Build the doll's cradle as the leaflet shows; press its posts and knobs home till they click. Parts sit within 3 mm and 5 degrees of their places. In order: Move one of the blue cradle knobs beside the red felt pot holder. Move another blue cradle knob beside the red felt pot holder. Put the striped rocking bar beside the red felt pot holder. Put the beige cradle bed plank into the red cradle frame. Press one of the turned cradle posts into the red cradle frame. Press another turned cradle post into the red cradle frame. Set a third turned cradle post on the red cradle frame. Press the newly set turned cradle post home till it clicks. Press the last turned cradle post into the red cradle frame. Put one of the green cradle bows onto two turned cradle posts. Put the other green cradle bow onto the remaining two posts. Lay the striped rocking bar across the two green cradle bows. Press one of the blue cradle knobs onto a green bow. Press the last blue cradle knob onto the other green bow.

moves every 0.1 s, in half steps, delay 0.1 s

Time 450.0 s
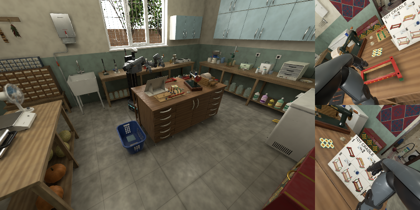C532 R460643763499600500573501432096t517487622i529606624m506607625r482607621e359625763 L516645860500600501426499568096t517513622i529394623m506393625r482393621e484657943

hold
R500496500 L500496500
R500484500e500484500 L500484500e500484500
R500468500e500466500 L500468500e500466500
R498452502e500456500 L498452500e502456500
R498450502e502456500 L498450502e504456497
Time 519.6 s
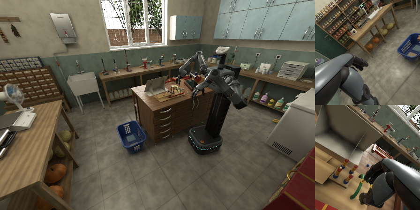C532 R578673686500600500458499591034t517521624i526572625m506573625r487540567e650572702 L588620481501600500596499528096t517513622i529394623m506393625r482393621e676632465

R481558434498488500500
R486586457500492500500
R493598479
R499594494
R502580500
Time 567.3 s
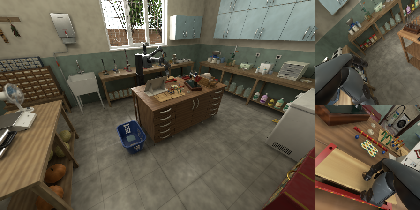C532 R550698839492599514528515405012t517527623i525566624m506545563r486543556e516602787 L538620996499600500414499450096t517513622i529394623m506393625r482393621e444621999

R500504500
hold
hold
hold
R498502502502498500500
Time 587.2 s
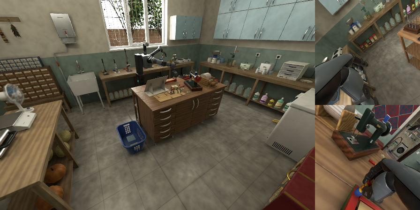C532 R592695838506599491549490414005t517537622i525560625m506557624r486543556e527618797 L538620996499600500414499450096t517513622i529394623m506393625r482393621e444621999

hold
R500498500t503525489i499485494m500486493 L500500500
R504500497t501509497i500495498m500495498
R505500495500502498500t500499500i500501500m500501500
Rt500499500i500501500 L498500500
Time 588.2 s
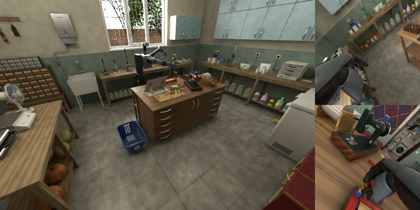C532 R593695837507599491548489413016t517531623i525565625m506563625r487542558e527617797 L538620996499600500414499450096t517513622i529394623m506393625r482393621e444621999

R492442487500502500500t500495501i500503500m500504500r500499505
R484434468500508500500r500499505
R475454435502516500500r500499504 L498498500
R469486407502522502500r500499503
R468500395502526502500
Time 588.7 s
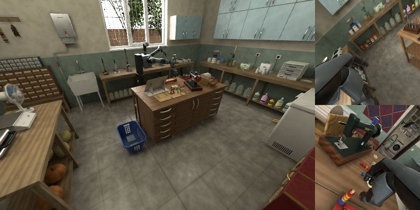C532 R590682830507599491543489410029t517524624i526569625m506569624r487541565e522607791 L538620996499600500414499450096t517513622i529394623m506393625r482393621e444621999

R470502393502526502500
R470502393504526501500
R468502395504526499500
R468502395502526500500
R468502393502524500500
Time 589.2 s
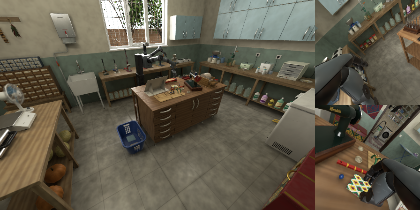C532 R581683798504600493518492402029t517524624i526569625m506569624r487540566e511592785 L538620996499600500414499450096t517513622i529394623m506393625r482393621e444621999

R468502393502524500500
R468500393502526502500
R470500395502526502500
R470502393504526499500
R468502393504524499500
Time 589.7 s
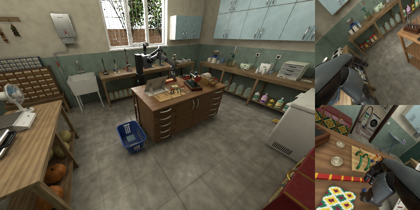C532 R573684770502600495495495400029t517524624i526569625m506569624r487540566e505581786 L538620996499600500414499450096t517513622i529394623m506393625r482393621e444621999

R468500393502524500500
R468500393502524500500
R470502393502526500500
R468504393502526500500
R468502393502524500500
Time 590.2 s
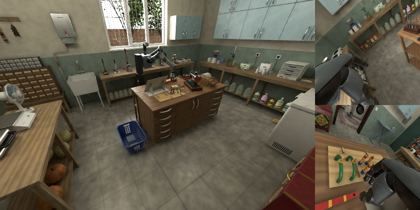C532 R565684741501600497471498404029t517524624i526569625m506569624r487540566e504580785 L538620996499600500414499450096t517513622i529394623m506393625r482393621e444621999

R470502393502524500500
R470502399502524500500
R475504415502520500500
R478506428500516500500
R486514455500510498500
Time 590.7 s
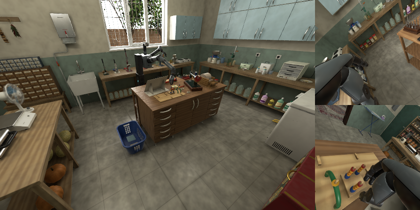C532 R557685715500600500452500412029t517524624i526569625m506569624r487540566e506590782 L538620996499600500414499450096t517513622i529394623m506393625r482393621e444621999

R493522481
R497516496
R500506500
hold
hold
R500512500500502502500t500503500i500497500m500498500
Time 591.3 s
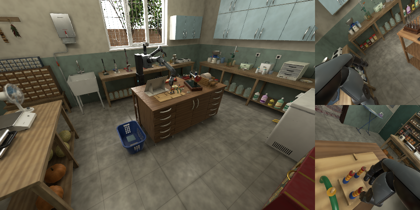C532 R556689710501600500449500414029t517524624i526569625m506569624r487540566e507596781 L538620996499600500414499450096t517513622i529394623m506393625r482393621e444621999

R500524500503502504500t500504499i500498500m500499500
R500534502503500504500t500511498i500495499m500496499r500500498
R500534500t500502500i500499500m500499500r500500501
R498534500t500505499i500496499m500497499r500500499
R498532500t500495501i500501500m500500501r500500501
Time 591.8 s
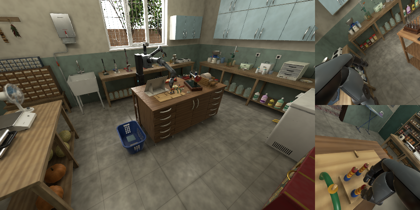C532 R556695711499600501449500414018t517532623i525565624m506566624r487540566e508602781 L538620996499600500414499450096t517513622i529394623m506393625r482393621e444621999

R498528500
R500522500
R500512500
hold
hold
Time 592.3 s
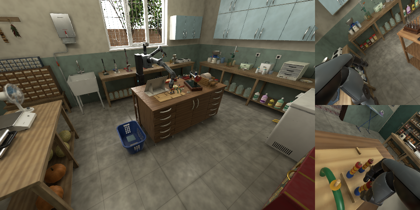C532 R556702711499600501449500414023t517527624i525566624m506567625r487540567e509608781 L538620996499600500414499450096t517513622i529394623m506393625r482393621e444621999

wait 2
Rt500503500i500499500m500497500
Rt500505500i500496500m500495500
Rt500505500m500495500
Rt500505500i500496500m500494500
Rt500504500i500496500m500494500
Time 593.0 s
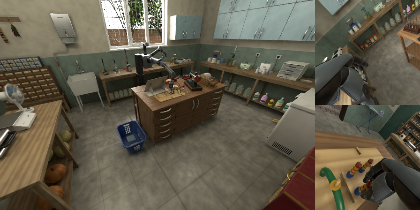C532 R556702711499600501449500414015t517531624i525563624m506562625r487540567e509608781 L538620996499600500414499450096t517513622i529394623m506393625r482393621e444621999

Rt500504500m500494500
Rt500500499i500501500m500494499
Rt501514495i500494498m500494496r500500499
Rt503528488i499488495m500489493r500500497
Rt503528488i499486495
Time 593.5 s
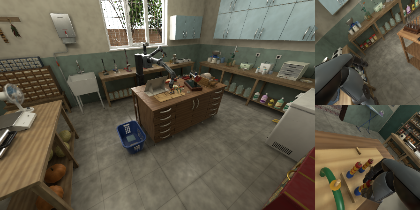C532 R556702711499600501449500414007t517534623i525561624m506555624r487540566e509608781 L538620996499600500414499450096t517513622i529394623m506393625r482393621e444621999

Rt503525489i499485494m500492496r500500497
Ri498481493m500496499r500500497
Rt503523490i498479492r500500497
Rt504524489r500500497
Rt504526488i498478491m500496498r500500497
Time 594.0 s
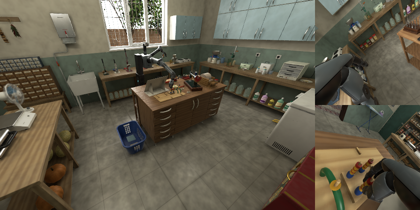C532 R556702711499600500449500414001t517539622i525563625m506550622r487540561e509608781 L538620996499600500414499450096t517513622i529394623m506393625r482393621e444621999

Rt503520491i499483494
Rt501507498i499494499m500499500r500500501
Rt500499500i500501500m500501500r500500502
Rt500499500i500501500m500502500
Rt500498500i500501500m500503500
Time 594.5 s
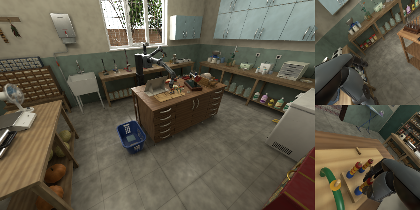C532 R556702711499600500449500414002t517539622i525564625m506550622r487540560e509608781 L538620996499600500414499450096t517513622i529394623m506393625r482393621e444621999

Rt500498499i500501499m500503500
R500500500t500493500i500504499m500509501r500500501
Rt500491501i501507499m500516502r500500503
Rt500492501i500505500m500513502r500500504
Rt500495501i500500501m500507502r500500504
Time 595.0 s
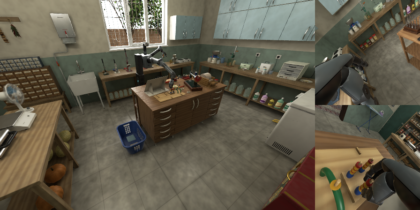C532 R556702711499600501449500414017t517532622i526570624m506560623r487540562e509608781 L538620996499600500414499450096t517513622i529394623m506393625r482393621e444621999

Ri500496500r500500503
hold
Rt500499500
R502500500i500499500
R504500497
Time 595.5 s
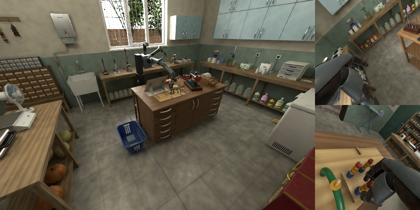C532 R556702711499600501449500414025t517527623i525569624m506567624r487540566e509608781 L538620996499600500414499450096t517513622i529394623m506393625r482393621e444621999

hold
hold
hold
Rt500502500i500498500m500497500
Rt500504500i500496500m500495500
Ri500496500m500495500
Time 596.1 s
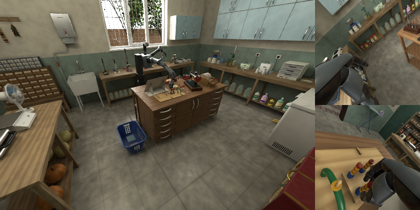C532 R556702710499600501449500414024t517526623i525567625m506566625r487540566e509609781 L538620996499600500414499450096t517513622i529394623m506393625r482393621e444621999

Rt500504500i500495500m500495500
Rt500503500i500495500m500495500
Rt500503500i500495500m500495500
Rt500503500i500495500m500495500
Rt500499500i500495500m500500499
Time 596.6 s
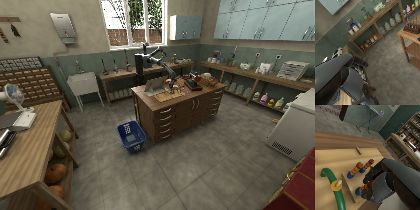C532 R556702710499600501449500414012t517531623i525560625m506559625r487540566e509609781 L538620996499600500414499450096t517513622i529394623m506393625r482393621e444621999

Ri500495500m500501499
Rt501508498i500497499m500495498
Rt502521493i499493496m500489496r500501498
Rt503526491i499490496m500487495r500500497
Rt503527489i499488495m500486493r500500497
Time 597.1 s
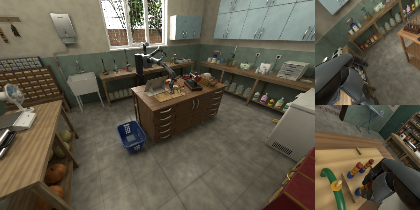C532 R556702710499600501449500414007t517533623i524556624m506557624r487540566e509609781 L538620996499600500414499450096t517513622i529394623m506393625r482393621e444621999

Rr500500497
Rr500500497
Rr500500497
hold
R500496500t502525490r500501497
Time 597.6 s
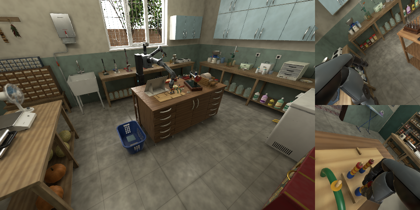C532 R556702710499600500449500414006t518535623i524556624m506557625r487540561e509609781 L538620996499600500414499450096t517513622i529394623m506393625r482393621e444621999

R500480502
R500460502
R500434500r500501498
R498416502
R498402502
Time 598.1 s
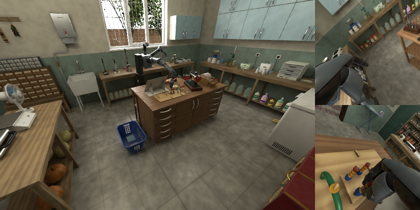C532 R556694710499600500449500414006t517534623i524556624m506557625r487542557e508602781 L538620996499600500414499450096t517513622i529394623m506393625r482393621e444621999

R499396504t502526489i499487494m500484492r500501500
R502394512500496502500t503530486i499485493m500483490
R503400526500492502500t504533484i499484492m500481489
R507418554500488500500t504535482i499483492m500480488
R511442579500482500500
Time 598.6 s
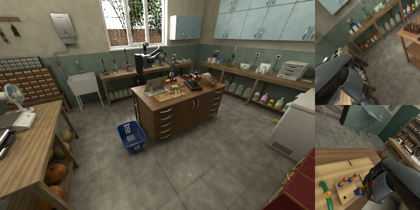C532 R557667713499600500451499413005t517535623i524555624m506557624r486543557e504582785 L538620996499600500414499450096t517513622i529394623m506393625r482393621e444621999

R513472597500476502500
R516498605502474502500e475452524
R516516605502474500500e480468517
R516520603500476500500
R516522603500476502500
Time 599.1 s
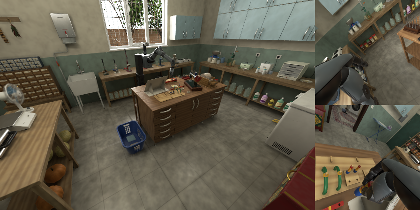C532 R560660738499600499471499404005t517535623i524555624m506557625r486543557e497566792 L538620996499600500414499450096t517513622i529394623m506393625r482393621e444621999

R516522603500474502500t504531485i499485493m500480489
R514520603500474500500t502525490i499489495m500484491r500500499
R514520603502476500500t502524491i499489496
R516520603502476500500t502524490
R516522605500474502500
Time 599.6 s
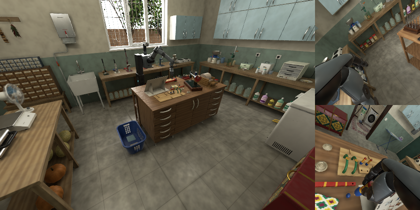C532 R564666766499600499494499400005t517535623i524556624m506557625r486543556e496561796 L538620996499600500414499450096t517513622i529394623m506393625r482393621e444621999

R514522603500474502500
R514522603500474500500
R514522603500474500500
R514522605500474500500
R516522603500474500500
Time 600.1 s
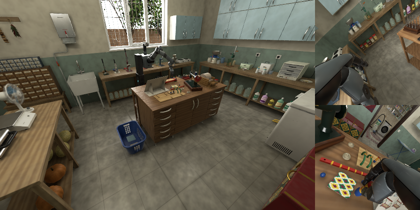C532 R568671794499600498518498402005t517535623i524556624m506557625r486543556e501565795 L538620996499600500414499450096t517513622i529394623m506393625r482393621e444621999

R516522603500474500500e531578462
R516522603500474502500
R516520603502474500500t503526489i499488495m500483490r500500501
R515520599500476498500t503529487i499486494m500481489
R515520601500474498500t504533484i499485493m500479488
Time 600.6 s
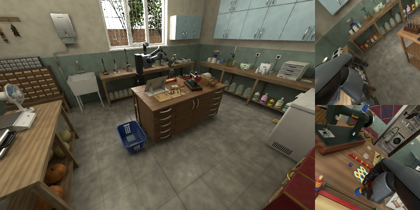C532 R571677822499600498541499409005t517535623i524556624m506557625r486543556e510589785 L538620996499600500414499450096t517513622i529394623m506393625r482393621e444622999

R516522605500474500500t504534483i499484492m500479487
R516522605500474500500
R516520603500474500500t503531486i499486494m500480488
R513520595500476498500t503527488i499488495m500482489
R511520581500480498500t502524490i499490496m500483490e537538548
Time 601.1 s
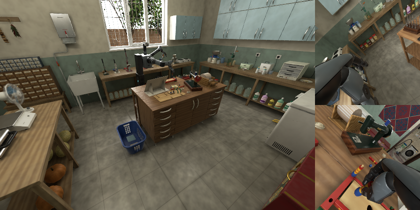C532 R575682850500600497562498421005t517535623i524555624m506557625r486543557e521620791 L538620996499600500414499450096t517513622i529394623m506393625r482393621e444621999

R508520563502484500500t502527488i499488495m500482489e532514540
R505522538502490500500t503531486i499486494m500480488e520506528
R502524516t504534483i499484493m500478487
R500516502t503528488i499487495m500481489r500500499
Rt502523491i499490496m500483491
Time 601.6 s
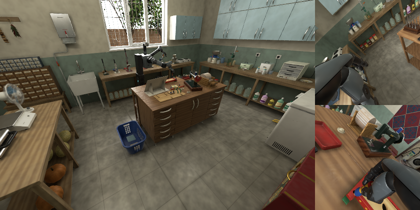C532 R577688864501600497571498429005t517535623i524555624m506557624r486543557e528626800 L538620996499600500414499450096t517513622i529394623m506393625r482393621e444621999

Rm500483490
hold
hold
R502502500498500500500
R504502497
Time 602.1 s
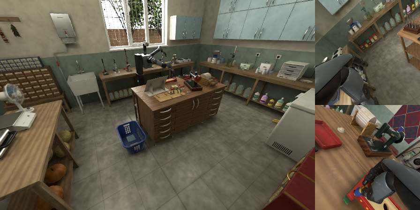C532 R577689864501600498571498429005t517534623i524555624m506557624r486543556e528626800 L538620996499600500414499450096t517513622i529394623m506393625r482393621e444621999

R506502497498500498500
R507502495498500498500
R506502497496500501500
R506502497
R504504497
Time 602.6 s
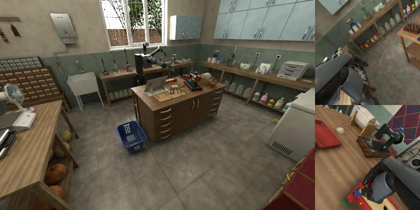C532 R579690863501600495571496429005t517534623i524555624m506557624r486543556e528626801 L538620996499600500414499450096t517513622i529394623m506393625r482393621e444621999

R500506498
R498506500
R500508500
R500508500
R500510500
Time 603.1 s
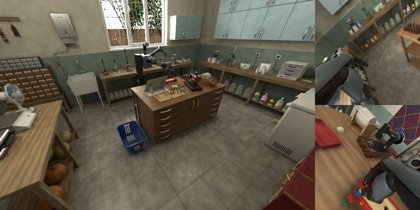C532 R579691863501600495571496429005t517534623i524555624m506557624r486543556e528627801 L538620996499600500414499450096t517513622i529394623m506393625r482393621e444621999

R500510500
R500510500
R500508500
R500510500
R498510500
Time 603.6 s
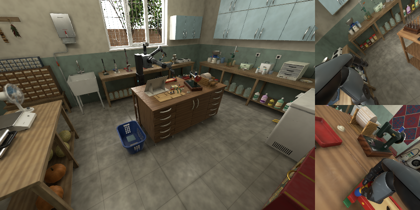C532 R579694863501600495571496429005t517534623i524555624m506557624r486543556e528628802 L538620996499600500414499450096t517513622i529394623m506393625r482393621e444621999

R498510500
R500510500t501526489m500482489r500500501
R500512498t502529487i499488495m500480488
R501514496t503533485i499486494m500479487
R501516496t503534483m500478486
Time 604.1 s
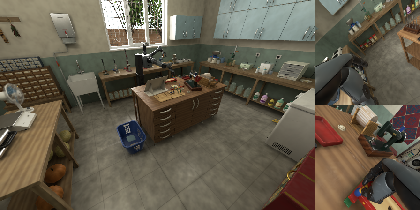C532 R579696864501600495571496429005t517534623i524555624m506557624r486543556e528629802 L537620996500600500414499450096t517513622i529394623m506393625r482393621e444621999

R501518496
R501522496
R501524496
R504502497500500500500t505536482i499484492m500482490
R503502496
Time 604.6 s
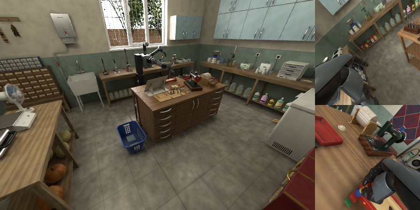C532 R579696864502600495571495429005t517534623i524554624m506556624r486543557e528629802 L537620996500600500414500450096t517513622i529394623m506393625r482393621e444621999

hold
hold
hold
hold
hold
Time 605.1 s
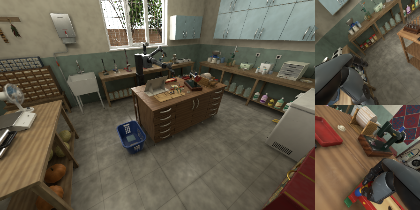C532 R579696863502600495571495429005t517535623i524555624m506557624r486543557e528629802 L538620996500600500414499450096t517513622i529394623m506393625r482393621e444621999

R499500496
R499494496
R500494498
Rt504532485i499484493
R498496500500500500500t503525489i499488495m500485492r500500499
